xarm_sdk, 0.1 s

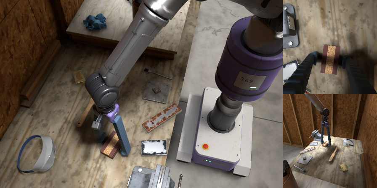R 601 -548 31, 0 -1 -100, -23 -97 1, 98. Camera 1052 -299 1139, -55 -15 -83, -25 97 0
arm.set_servo_cartesian([601.5, -548.4, 30.6, 179.6, 0.1, -13.6])
arm.set_gripper_position(440)

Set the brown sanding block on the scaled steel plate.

arm.set_servo_cartesian([600.7, -548.4, 29.9, 179.5, 0.0, -13.6])
